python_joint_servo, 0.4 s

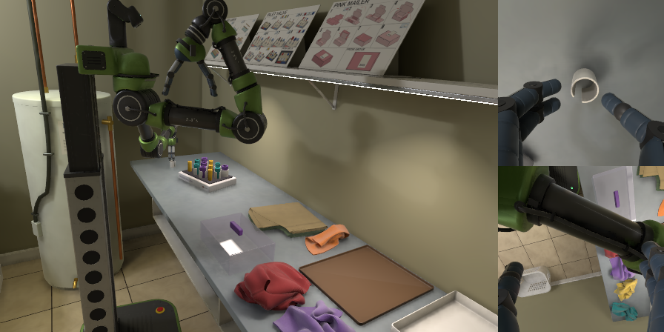R joints 29 79 128 20 115 -14, 233 -341 1480, 0 0 -100, 100 0 0, 126, tips 0 -75 146, 12 74 147, -12 74 147. L joints 66 26 79 -9 -66 -165, 315 781 922, 0 0 -100, 18 98 0, 45, tips 0 32 145, 12 -30 146, -12 -30 147. Torso joints 674. Base. Camera 44 -1362 1590, 34 88 -32, 94 -34 5
right.servo_j([0.503, 1.380, 2.239, 0.349, 2.005, -0.246])
right.gripper.move(0.126)
right.move_thumb(0.000, -0.075, 0.146)
right.move_index(0.012, 0.074, 0.147)
right.move_middle(-0.012, 0.074, 0.147)
left.servo_j([1.150, 0.450, 1.383, -0.164, -1.153, -2.888])
left.gripper.move(0.045)
left.move_thumb(0.000, 0.032, 0.145)
left.move_index(0.012, -0.030, 0.146)
left.move_middle(-0.012, -0.030, 0.147)
torso.move(0.674)
base.move(0.000, 0.000, 0.000)

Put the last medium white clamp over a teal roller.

left.servo_j([1.149, 0.463, 1.305, -0.170, -1.089, -2.875])
